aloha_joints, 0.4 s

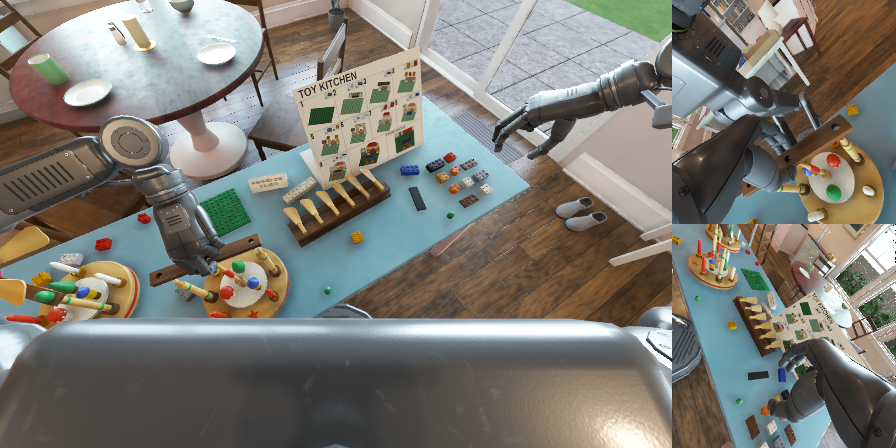R joints 41 64 -19 92 99 -90 -48, 432 -379 332, 0 0 -100, 42 91 0, 51, tips 15 14 124, 24 79 125, 6 80 125, -10 40 66, -21 39 60. L joints 59 69 -68 126 116 -97 -100, 216 253 260, -2 -3 -100, 92 39 -3, 21, tips 15 -27 124, 23 -64 125, 6 -64 126, -10 -42 56, -22 -42 51. Torso joints 372. Base. Head 0 62. Camera 56 -1 705, 47 0 -88, 0 -100 0
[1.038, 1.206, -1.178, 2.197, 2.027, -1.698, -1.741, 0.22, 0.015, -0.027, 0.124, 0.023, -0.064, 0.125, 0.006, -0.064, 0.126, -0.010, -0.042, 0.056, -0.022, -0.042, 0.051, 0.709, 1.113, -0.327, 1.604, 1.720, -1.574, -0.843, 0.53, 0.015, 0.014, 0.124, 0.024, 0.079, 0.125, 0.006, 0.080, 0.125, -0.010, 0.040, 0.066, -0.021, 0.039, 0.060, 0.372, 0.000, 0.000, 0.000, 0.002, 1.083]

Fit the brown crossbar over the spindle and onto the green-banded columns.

[1.030, 1.207, -1.181, 2.196, 2.017, -1.692, -1.748, 0.07, 0.015, -0.042, 0.120, 0.023, -0.058, 0.123, 0.006, -0.055, 0.123, -0.010, -0.043, 0.056, -0.021, -0.042, 0.051, 0.709, 1.113, -0.327, 1.604, 1.720, -1.574, -0.843, 0.53, 0.015, 0.014, 0.124, 0.024, 0.079, 0.125, 0.006, 0.080, 0.125, -0.010, 0.041, 0.065, -0.021, 0.039, 0.060, 0.372, 0.000, 0.000, 0.000, 0.002, 1.082]
